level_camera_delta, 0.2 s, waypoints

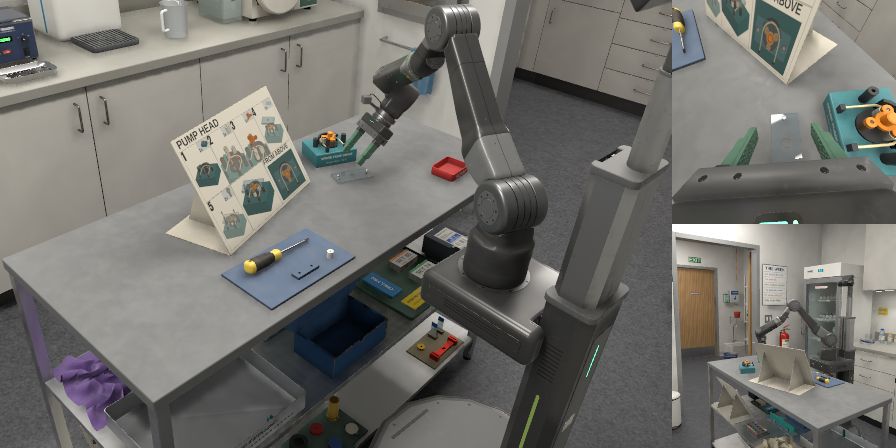R 102 826 1648, -59 75 -30, -45 0 89, 75. Base. Camera 901, 3 54 84, 100 -6 0

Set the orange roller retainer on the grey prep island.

R495462509500504500500
